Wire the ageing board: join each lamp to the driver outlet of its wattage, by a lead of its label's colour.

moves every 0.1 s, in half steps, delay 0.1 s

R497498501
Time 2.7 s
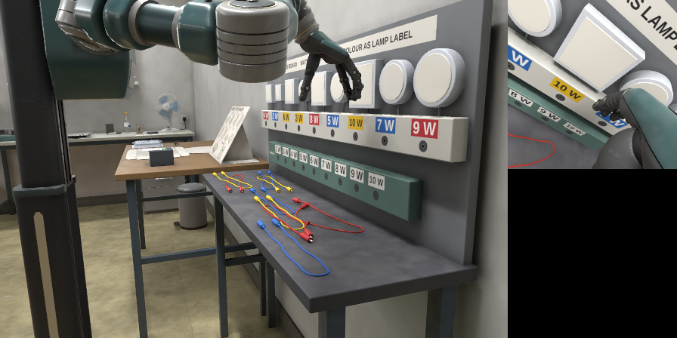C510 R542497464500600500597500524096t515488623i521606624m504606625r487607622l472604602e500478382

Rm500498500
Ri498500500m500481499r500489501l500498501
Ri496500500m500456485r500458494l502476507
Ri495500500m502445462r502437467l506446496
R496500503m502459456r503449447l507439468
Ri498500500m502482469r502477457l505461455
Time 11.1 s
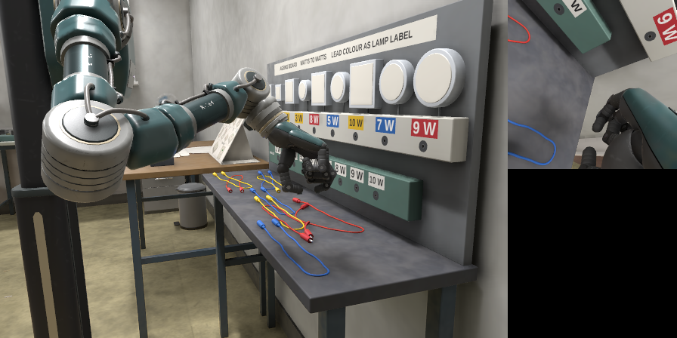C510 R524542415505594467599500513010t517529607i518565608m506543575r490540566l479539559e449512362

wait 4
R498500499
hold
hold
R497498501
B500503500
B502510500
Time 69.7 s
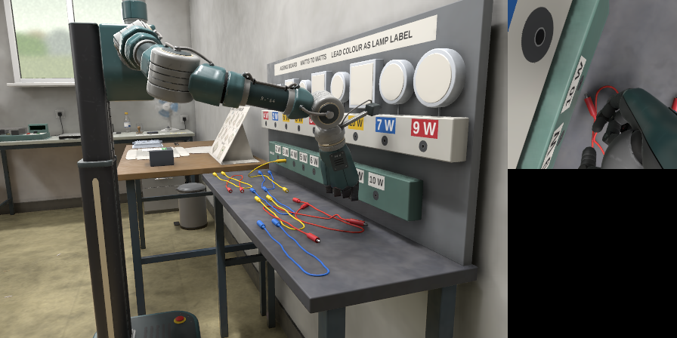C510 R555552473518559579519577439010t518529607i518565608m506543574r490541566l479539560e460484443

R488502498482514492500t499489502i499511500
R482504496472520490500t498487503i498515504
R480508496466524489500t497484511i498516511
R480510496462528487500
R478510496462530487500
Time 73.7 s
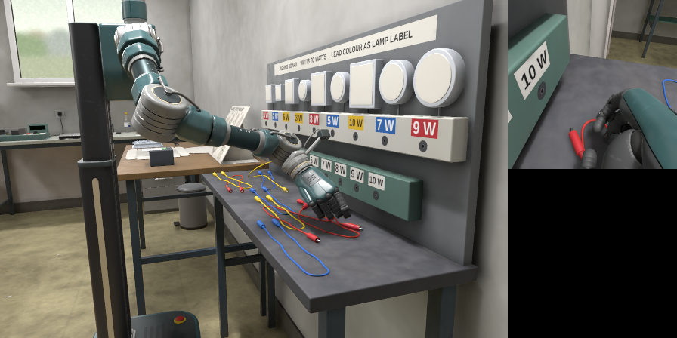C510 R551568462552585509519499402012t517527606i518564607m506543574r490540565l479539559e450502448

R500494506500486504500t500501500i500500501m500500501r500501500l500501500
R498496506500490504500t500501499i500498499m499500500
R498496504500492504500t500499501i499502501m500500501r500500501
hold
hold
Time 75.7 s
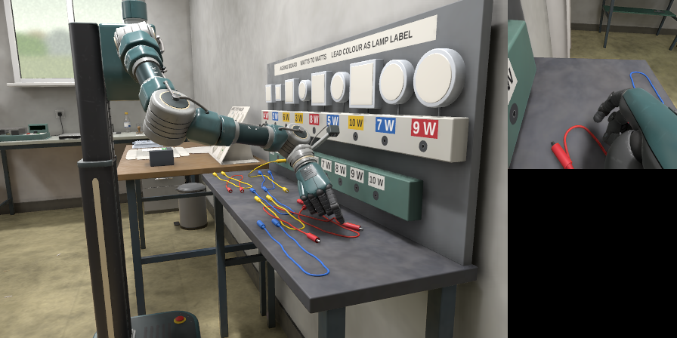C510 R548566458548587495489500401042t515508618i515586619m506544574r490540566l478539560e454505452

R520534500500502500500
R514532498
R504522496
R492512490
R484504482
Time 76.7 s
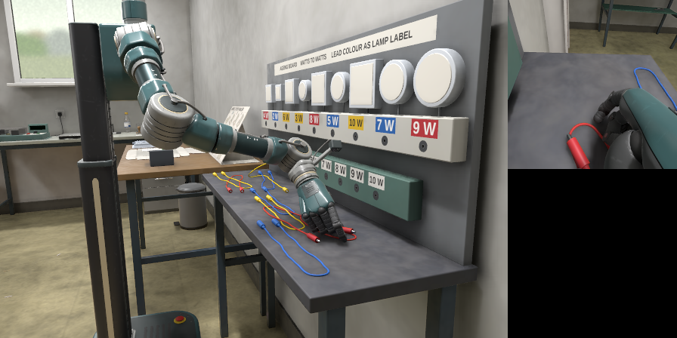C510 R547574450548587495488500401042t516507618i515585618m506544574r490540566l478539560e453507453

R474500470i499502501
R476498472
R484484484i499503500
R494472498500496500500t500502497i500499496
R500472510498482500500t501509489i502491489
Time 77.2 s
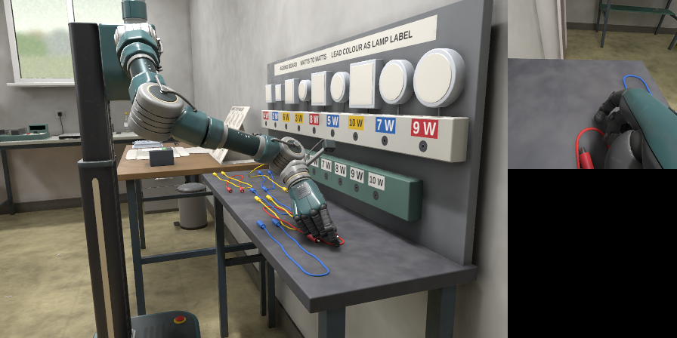C510 R543572444548587495488500401043t515508618i514587619m506544574r490540566l478539560e449502448

R500482514498466500500t501512489i502487489
R498488516500458500500t501511492i501488493
R498490516500458500500t501509497i501490498
R500492514500460500500t501510499i500495500
R500492514500464498500i500495500e496458480
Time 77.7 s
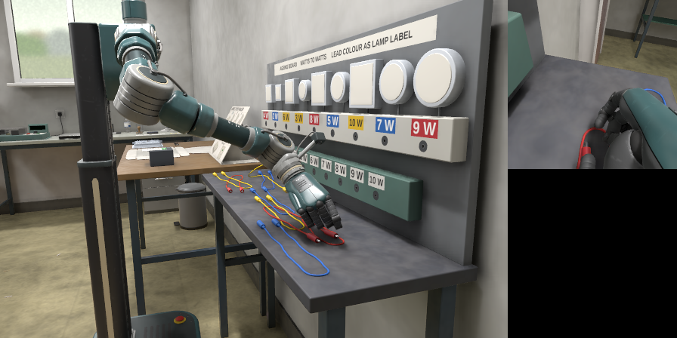C510 R543568448547588509520500402019t517523606i517570607m506544574r490540566l478539560e445493441

R500492514500466498500t500501501i500499500
R500494512500468500500t500497500i501495499m500500499r500500499l500500499
R498494510500472500500t500496500i500498500m499500500r499500500l500499500
R498494510500474500500t500503500r500500501
R500494510500476500500t501506498i501496498m500500499r500500499l501500499
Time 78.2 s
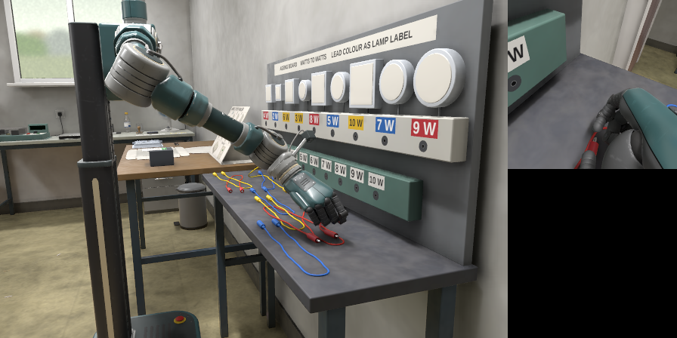C510 R543567451543587523548500412015t517525606i518565607m506543574r490540566l478539559e444484437

R500496508500482500500t500501500i500499500m501500500r501500500l501500500
R498496506500486500500t500500499i500498500
R498496504500490500500t501505498i501494498m500500498r500500498l500500499
Rt500501500i500499500m499500500r499500500l500500501
Rt500500501i499503501l500500501
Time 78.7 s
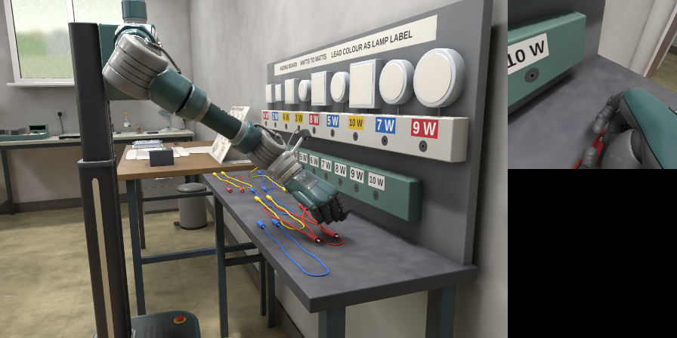C510 R543567453539588529560500420006t518531605i518560606m507543573r490540565l479539559e444480436

Ri499505502m500500502l500500501
R498498502
R498496502
R492488502500508500500
R486480502500520500500
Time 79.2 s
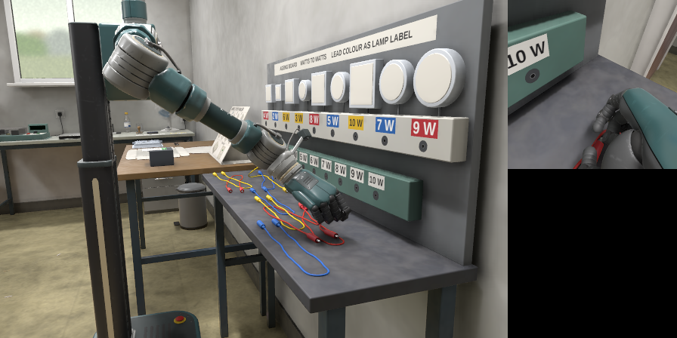C510 R543566453539588528559500419010t517530606i518565608m506543574r490540566l479539560e444480436

R480480502500534500500
R474488504500544500500
R470492504500550500500
R470492504500552500500
R472492504500552500500
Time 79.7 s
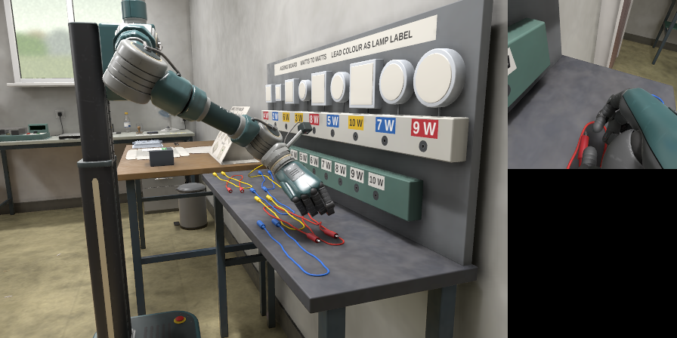C510 R538563453547588513526500404010t517530606i518565608m506543574r490540566l479539560e443482436

R472492502500552500500e510540518
R472492502500552500500e512542522
R472492504500552500500
R472492504500552500500
R472492502500552500500
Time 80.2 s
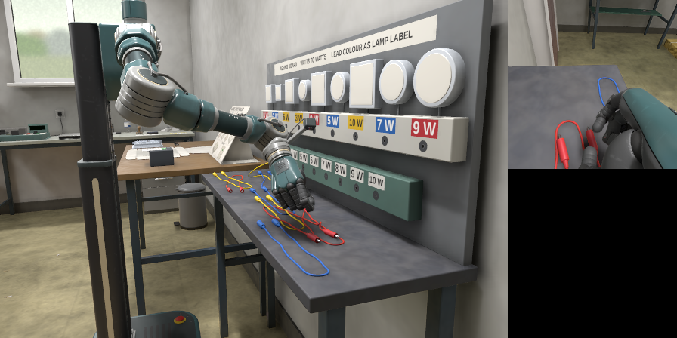C510 R531560452548587490479500402010t517530606i518565608m506543574r490540566l479539560e445494442

R474492502500552500500
R478498502500552500500
R486514498500552500500e529542542
R494530498500548502500e533540546
R498534500500538502500
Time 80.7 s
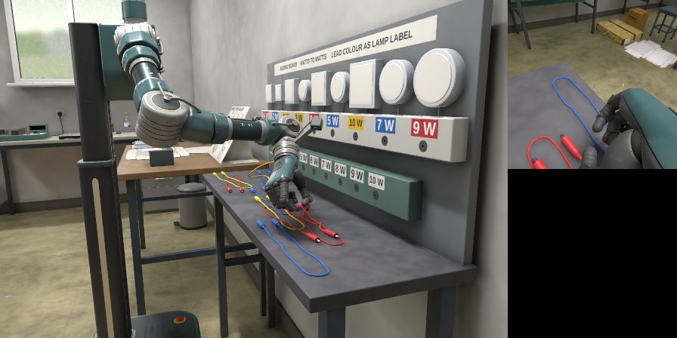C510 R526561451538587469436500423010t517530606i518565608m506543574r490540566l479539560e450506451

R500530500500528500500
R500516498
R498504500500504500500
hold
hold
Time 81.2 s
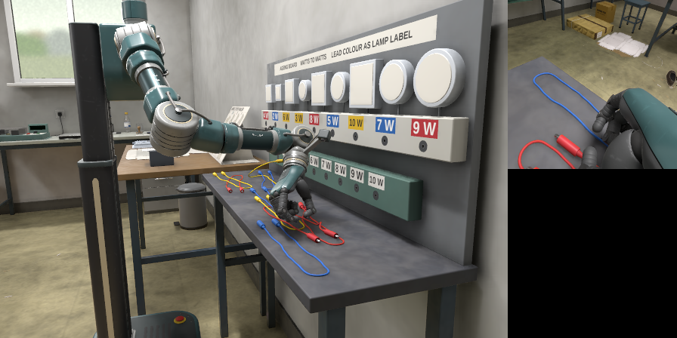C510 R526567451531587463424500435010t517530606i518565608m506543574r490540566l479539560e455512458

R508512490
R518528482
R518532482500502500500
R510526488
R504522492500500498500
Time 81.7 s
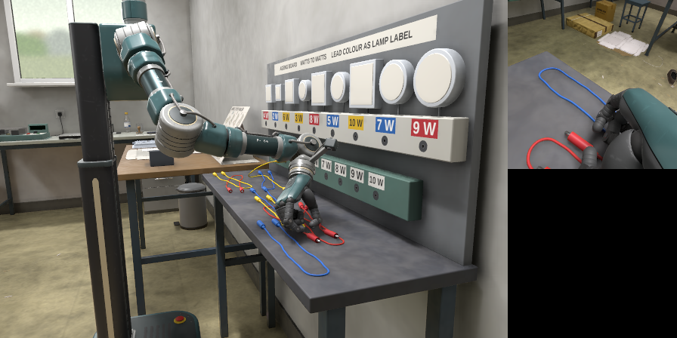C510 R529572447530588463423499436010t517530606i518565608m506543574r490540566l479539560e457513461

R500520494
R494514494
R490506494
R488504492
R488504492t500503500i500497500
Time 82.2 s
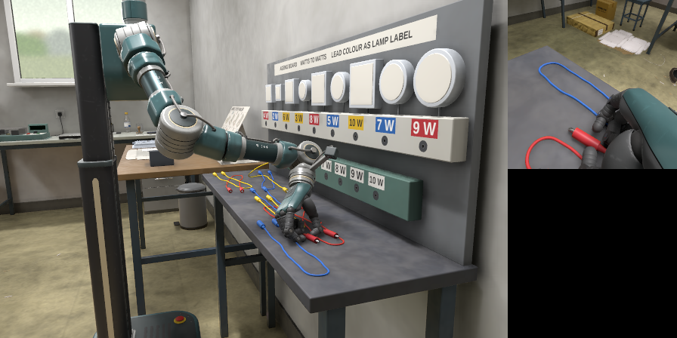C510 R529576445531587463423500436010t517529606i518565608m506543574r490540566l479539560e457514462

R492504496t500505500i500495500
R496504500
R500504504i501496500
R502504506i501495500
Rt500502500
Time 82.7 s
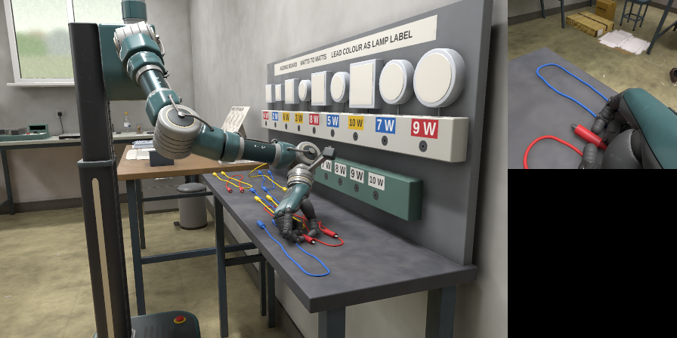C510 R528577445531587463423500436004t518533606i518561608m506543574r490540566l479539560e456514461

R502504504t500499500i500499500
Rt500503498i500496498m500500498r500500499l500500499
Rt500506497i501493496m500500497r500500497l501500497
Rt500507497i501492496m500500497
Rm500500497r500500497l501501497
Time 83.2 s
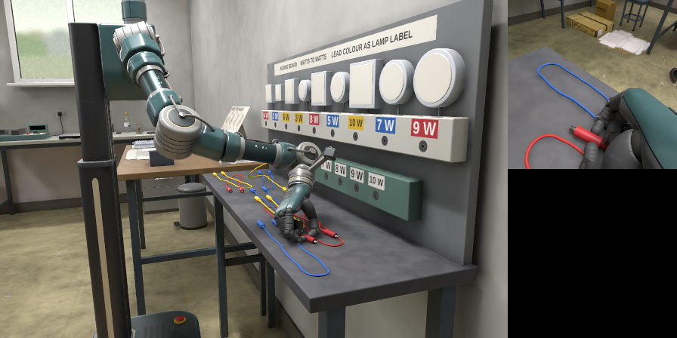C510 R528577445531587462423500436002t518535605i518559607m506543573r490540565l479539558e457514462

Rm500500497r500500497l501501497
Rm500500497
Ri501493497m500500497r500500497l500500498
R498498504t501508497i502490496m500500497r500501497l500500498
R498478506t502516492i503484491m500500497
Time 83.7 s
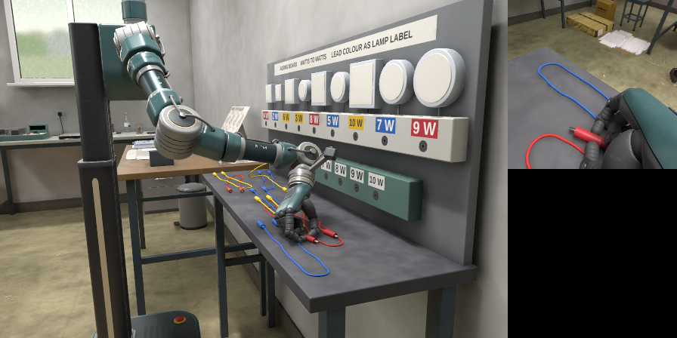C510 R528577445531587463423500436000t518536605i518559607m506543568r490540560l479540554e457514462

R500458506500496500500t503522486i505478485l500501499
R504448512500486500500t503521487i504480486m500501498r500501498l500501499e498476476
R508454522500476502500t503517490i503483489m500501497l500501498e498476476
R512468530500468502500t503513494i503487493r500501498e498480480
R516480532500464502500t502510495i502489494m500501498l500501498
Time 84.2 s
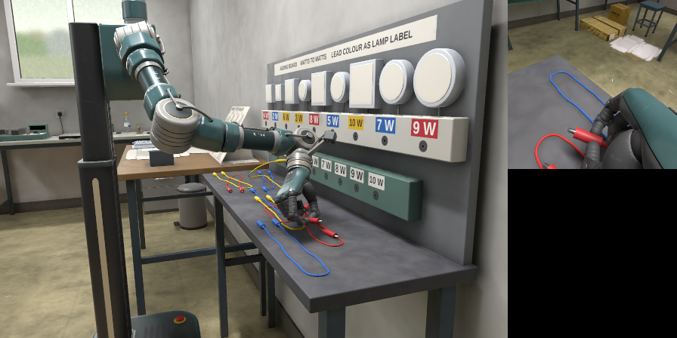C510 R530567449535588467432499427000t516536605i518557607m506544563r490541557l478541551e456510457

R518486534500462502500r500501499l500501499
R518486534500462504500r500502499
R516486534502462504500
R518486532502462502500
R518486532500462502500
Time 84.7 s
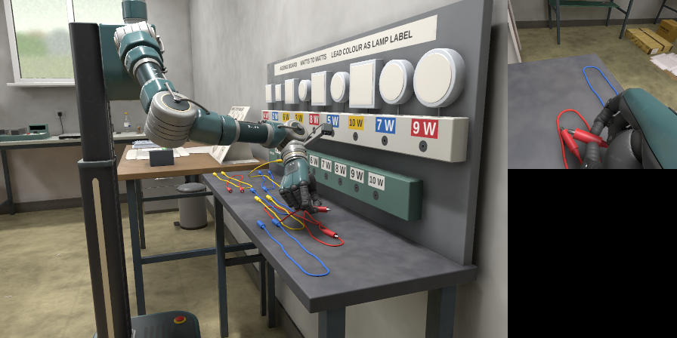C510 R536563458541589481461499408000t517536606i518557608m506545562r490543555l478542550e454507454

R517486534500460502500
R517486534500460502500
R519486534500462502500
R518486532500462502500e502476484
R519486534502462502500
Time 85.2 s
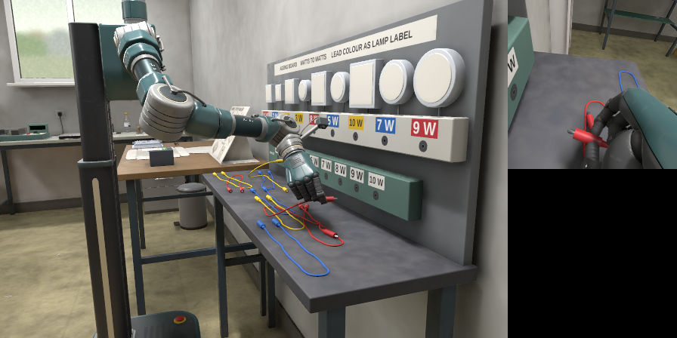C510 R541560467543590497496498400000t517536606i518557608m506545562r490543555l478542550e454502450

R522486532502464502500t502512494i502488493m500500501l500500501
R526488532502464502500t502511495i502489494
R532490524500470502500
R532494516500480500500
R520496510500490500500
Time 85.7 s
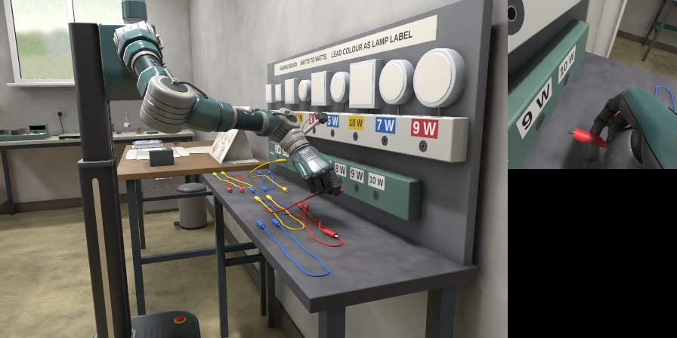C510 R548558474539591510525500403000t516536606i518557608m506545563r490543555l478542551e455498448

R506498504500496500500
hold
hold
R502502504502504494500
R508506506504508488500
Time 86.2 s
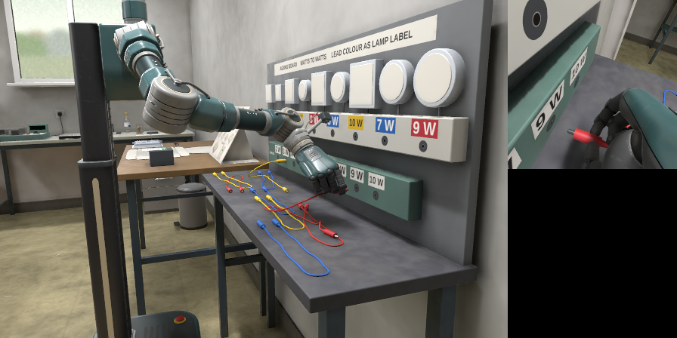C510 R551558475539591512530500405000t516536606i518557608m506545563r490543555l478542551e456499449

R510506506504508488500
R512502506502506490500
R512498506
R512498506500502498500
R510496506
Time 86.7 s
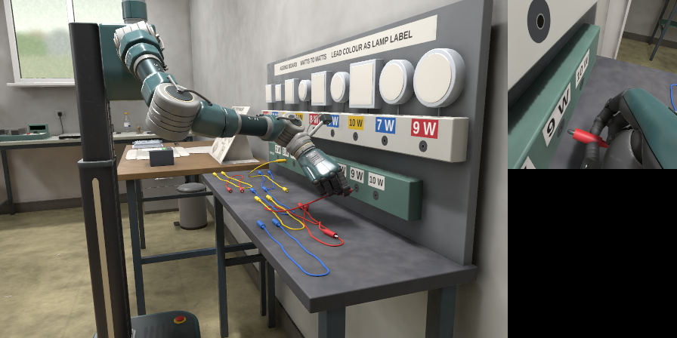C510 R555559477547588512525500403000t516536606i518557608m506545563r490543555l478542551e457502451

R508496504
R504496504
R504496504
R504492504t503512494i503488493
R506490504t503514492i503486491
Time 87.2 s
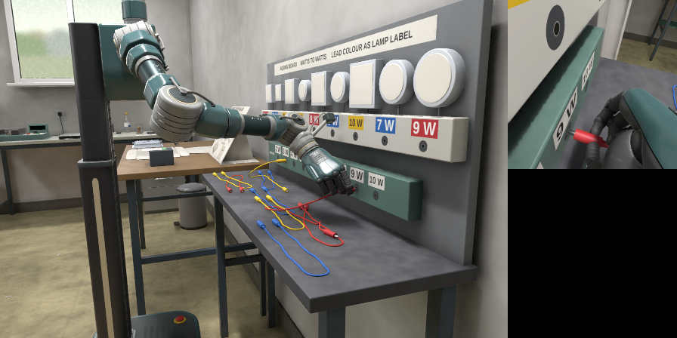C510 R557558477547588511524500403000t516536606i519557608m506545563r490543555l478542551e458503453

Rt504516490i502483489
Rt505519488i500481487
Rt506521486i503480485
Rt506523485i505478484
hold
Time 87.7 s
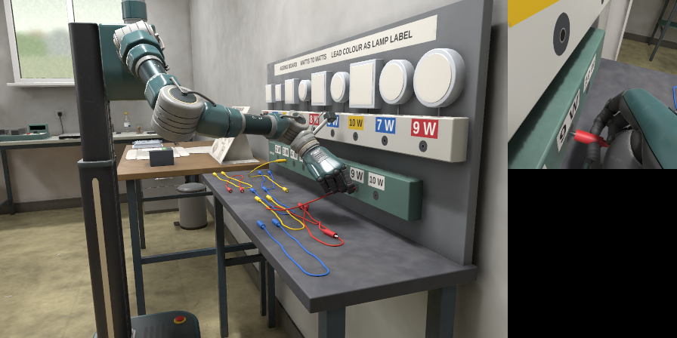C510 R557558477547588511524500403000t515536605i519557608m506545563r490543555l478542551e459503453

hold
R502492504
R502490504
R506490506
R508492508
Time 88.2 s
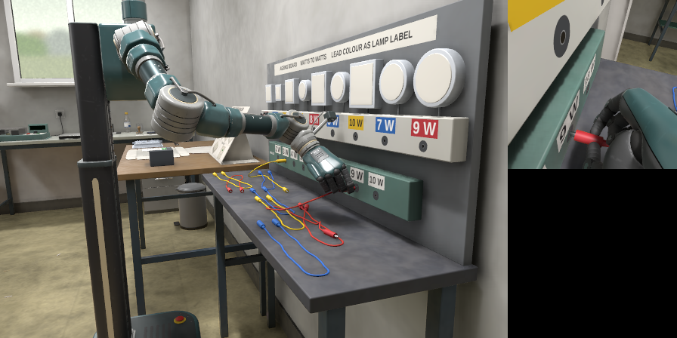C510 R557557477547588511524500403000t515536606i518557608m506545563r490543555l478542551e459503453

R510492508
R512494508
R514494508
R514494510e512496504
hold
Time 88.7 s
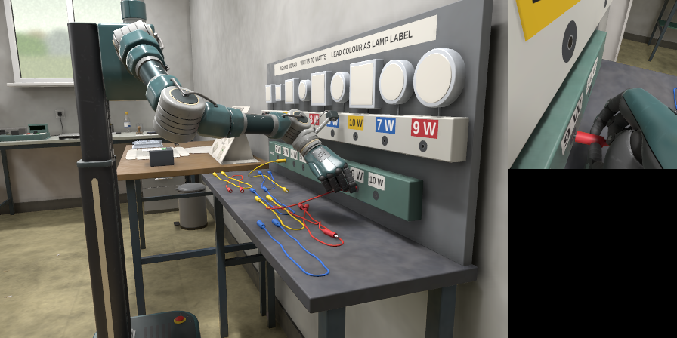C510 R558557477547588511524499403000t513537605i518557608m506545563r490543555l478542551e460504454

R512494508
hold
hold
R502494506
R496494504t507518489i504483488
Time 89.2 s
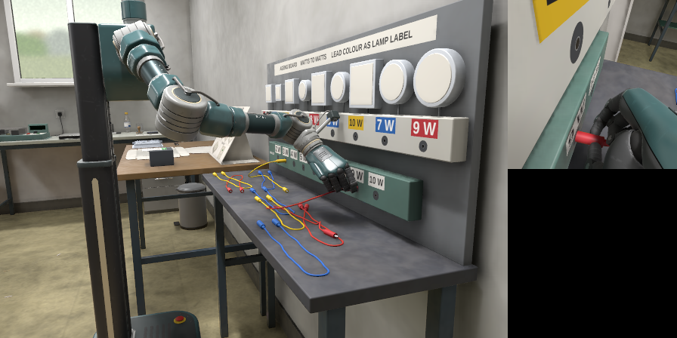C510 R559557478547588511524499403000t513537606i518557608m506545563r490543555l478542551e461503454

Rt502506497i501493497
Rt499500500i500500501
Rt499499500i500501500
Rt499498499i500501499
Rt500497500i500501499
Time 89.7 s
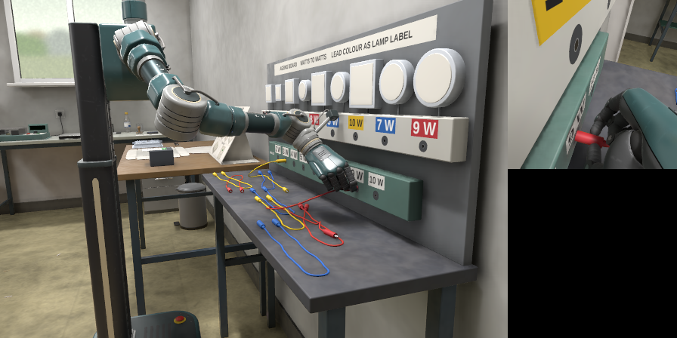C510 R559557478547588511524500403002t513535606i518560609m506545563r490543555l478542551e460503454

Rt500494500i499505499m500499502r500499501l500499501
Rt502495501i499506499m500499505r500497503l501498504
Rt503497500m500500506r500498504l501499503
Ri500501500m500500506r500498507l501498505
Rt502500500m500500505r500499506l500500503
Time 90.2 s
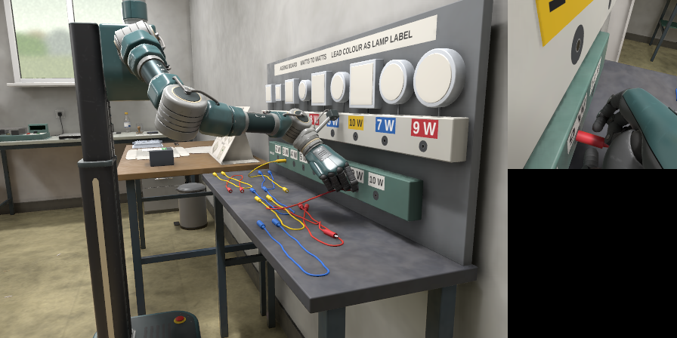C510 R559557478547588512524500403011t515529606i517566608m506545568r490541559l478540554e460503454

Rm500499505l500500503
R496494500r500500502l500500502
R484480496500502500500t501500500r500500502
R470464492500508500500
R456462483500520500500l501500501
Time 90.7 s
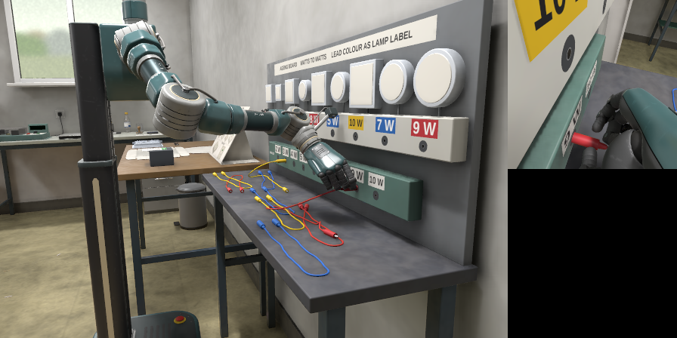C510 R557554477547588511523500403010t517529606i518565608m506543574r490540565l478540558e460502453

R446472473500534500500
R442482467500546500500
R443490465500552500500l500499501
R447496465500554500500e500510508
R451504465500554502500
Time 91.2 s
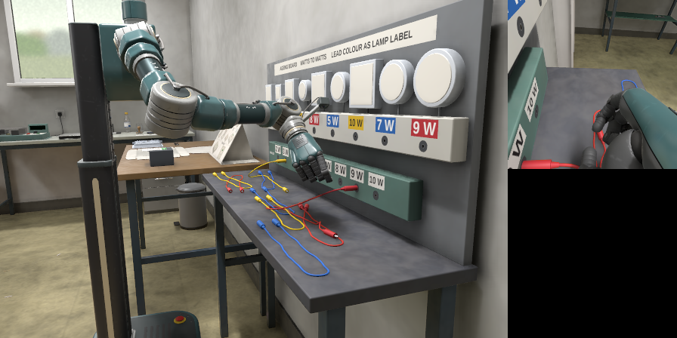C510 R543548469548587494487500401010t517529606i518565608m506543574r490540566l479539560e456501450

R464516469500554502500
R476532472500554500500
R492550476500554500500
R502566480500550500500
R506566488500538500500
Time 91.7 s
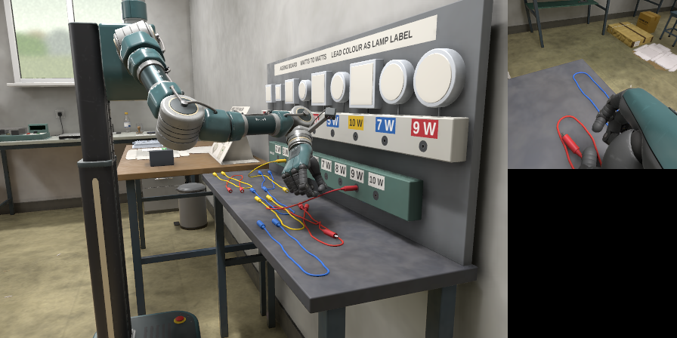C510 R537557460539587472441500419010t517529606i518565608m506543574r490540566l479539560e459508458

R504554494500524500500e523518538
R502530498500512500500
hold
hold
hold
R502514488
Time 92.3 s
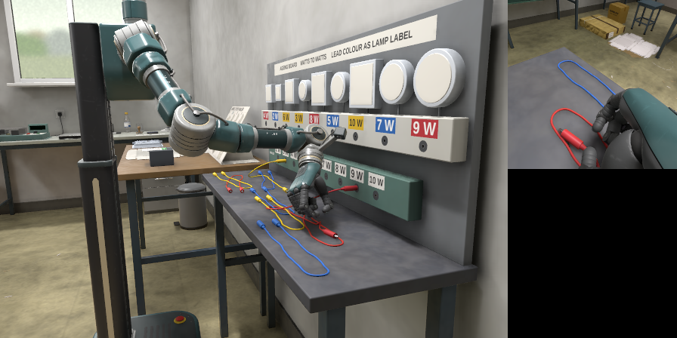C510 R538566458534587466429500429010t517529606i518565608m506543574r490540566l479539560e464513466

R506530476500502500500
R506534478
R504526486
R500520490
R496516494
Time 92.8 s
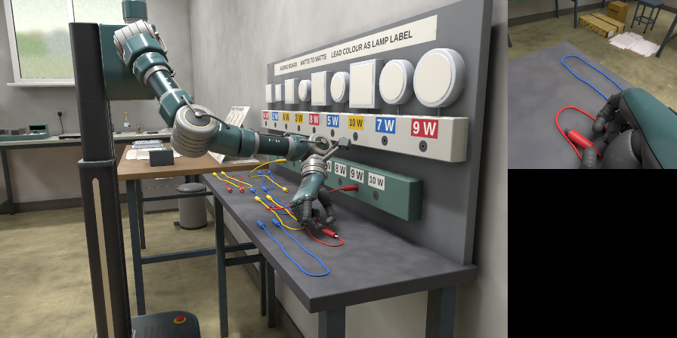C510 R540572454534588465429500430010t517529606i518565608m506543574r490540566l479539560e464514468

R492512494
R490506492
R488506490
R490506492t500503500i500497500
R494504498t500505500i500495500
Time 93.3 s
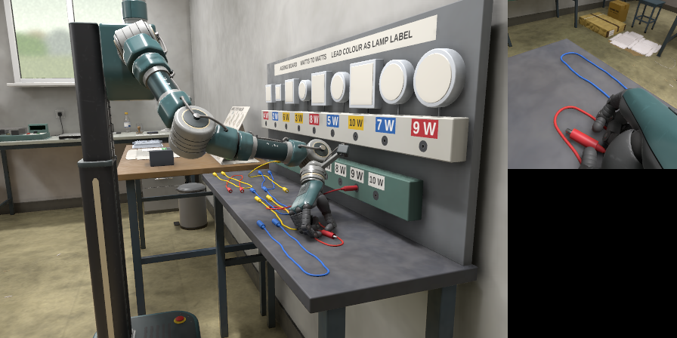C510 R538576451534588465429500430010t517529606i518565608m506543574r490540566l479539560e463515468

Ri500496500
R500502504i501495500
R504502506t500502500
Rt500502500i501495500
Rt500500499i500498499l500500499
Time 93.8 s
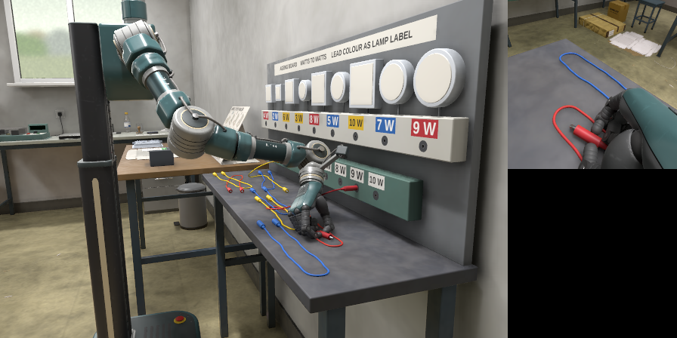C510 R538577451534587465428500430003t518534606i518560608m506543574r490540566l479539560e463515468

R500502504t500504498i500494498m500500497r500501498l501500498
Rt501507497i501492496r500500497l501500497
Rt501507497m500500497
Rt501507497m500500497r500500497l501500497
Rm500500497r500500497
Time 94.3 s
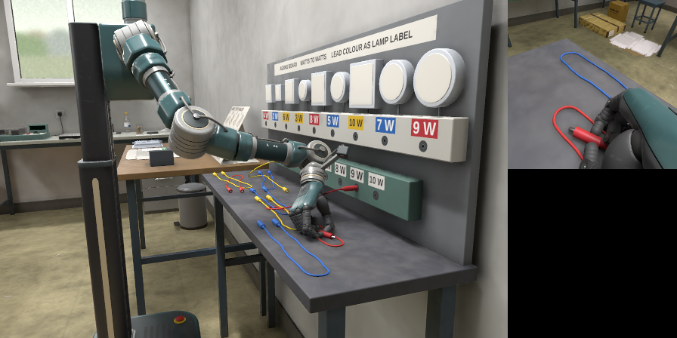C510 R538577451534587465429500430001t518535606i518558607m507544571r491540564l479539557e463515468

Rm500500497l500500497
R498498504t501509496i502490495m500500497r499500497
R498478504t502516491i503483490m500500497l500501498
R500456500500498500500t503522486i505478485m500500497r500501498
R506438490498490500500t503519489i504481488m500500497r500501498l500501499
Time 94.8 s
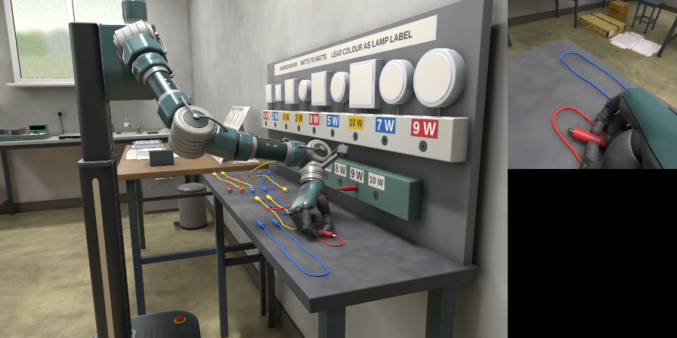C510 R538575451534588465429500430000t517536605i519557608m507544566r490540559l479539553e463515468

R512432480496480502500t502515492i502485491m500500497r500501497l500501498e497464458
R518436470496472502500t502510495i502489494m500501498
R523442464496468504500r500501498
R525446464494464504500r500502499l500501499
R525446464494462504500
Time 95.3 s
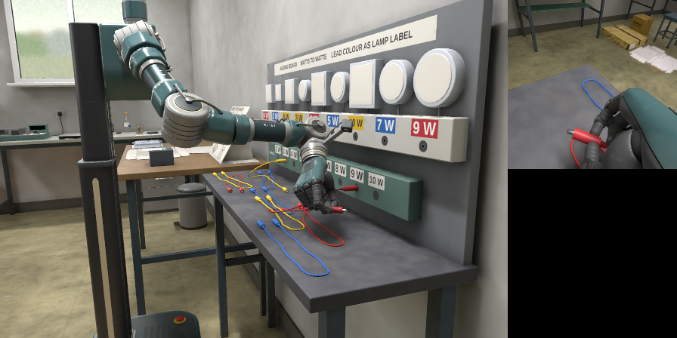C510 R543560445538588470443496418000t517535606i518557608m507544562r490541556l478541551e461506457

R523446462494462504500
R523444462494464502500
R525446462494464502500
R525446462494464504500
R525444462494464504500
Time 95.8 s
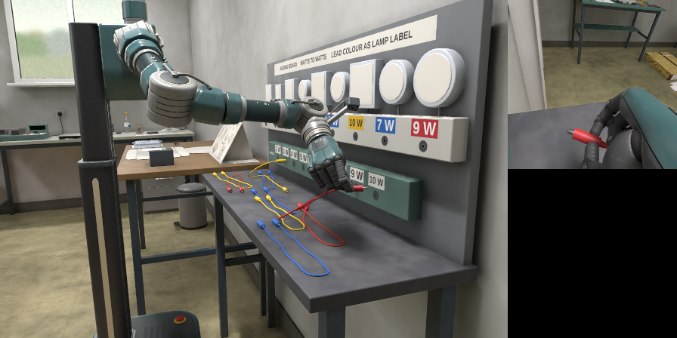C510 R550546435543588480475490404000t517535606i518557608m507545562r490543555l478541550e457494446

R525444462494464504500
R523446462494464504500t502512494i502488493
R523446462494464502500e486444474
R527448466494464502500
R532452472496466504500t503515491i496488491
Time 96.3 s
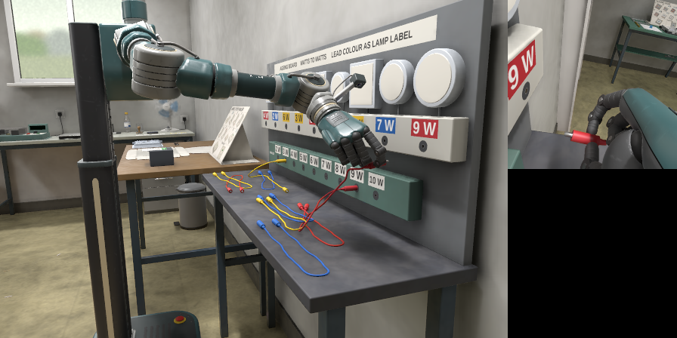C510 R558532425544589490508485402000t516535606i525556608m507545562r490543555l478541550e453480439

R536466485496474502500t505515491i495489492
R536480497496482500500t506511494i496492495
R522494506498490500500t506512493i499490494
R506498504t505511494i500490494
hold
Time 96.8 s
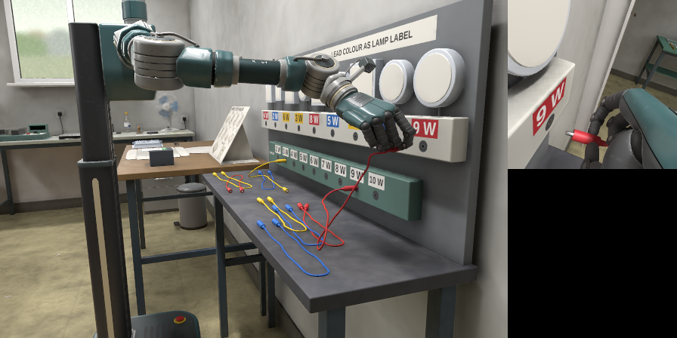C510 R567525421544590497529482406000t517535606i522556608m507545562r490543555l478541550e455478439

hold
hold
R500502500500506494500
R504510500502512488500
R506516500502518484500
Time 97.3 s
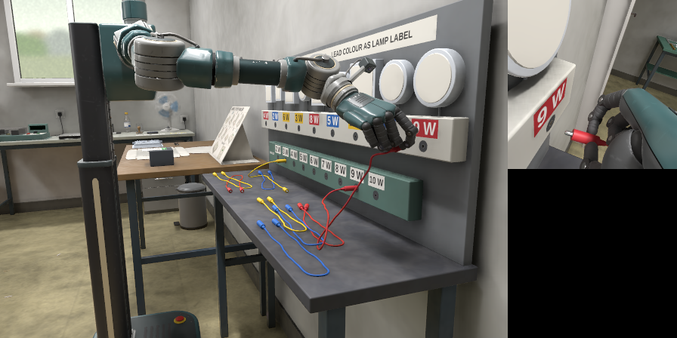C510 R567525421545589496528482406000t517535606i523556608m507545562r490543555l478541550e455479439

R508518500502520480500
R512512502502518482500
R512504504502512488500
R508498506
hold
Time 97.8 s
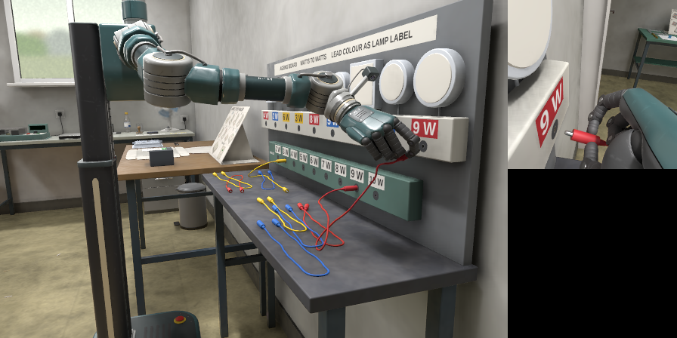C510 R571529421556582490511481402000t517535606i523556608m507545562r490543555l478541550e458486443

hold
Rt504512493
hold
hold
hold
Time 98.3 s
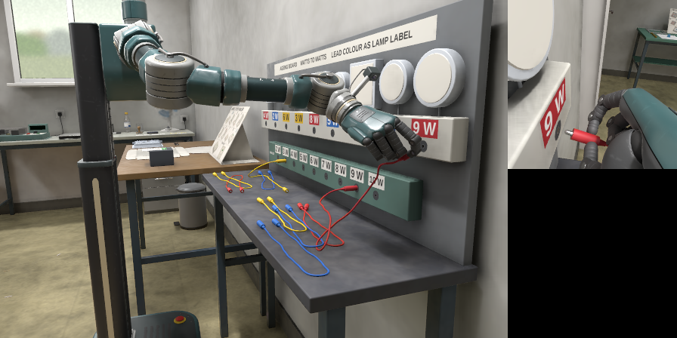C510 R571529421557582490510481402000t518535606i523557608m507545562r490543555l478541550e458487443

hold
hold
R500498502494498500500
R502498502488496500500
R502498502488496500500
